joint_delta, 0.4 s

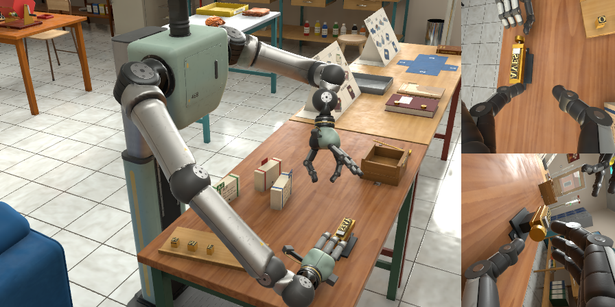R joints 60 29 -102 32 10 84 81, 638 -162 865, -5 98 -17, 28 18 94, 37, tips 0 -28 145, 23 26 147, 0 26 147, -23 26 147. L joints 63 36 -60 111 -74 -17 150, 539 16 976, 25 -52 -82, -96 -5 -26, 38, tips 0 29 145, 23 -103 129, 0 -27 147, -23 -102 129. Torso joints 749. Base. Camera 1003 -1197 1714, -49 75 -46, 85 53 -3

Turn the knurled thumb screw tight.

R482477489486630485326501t500499500i500500500m500500500r500500500 L501499500498498503499499t500500500i500500500m500500500 B500500500
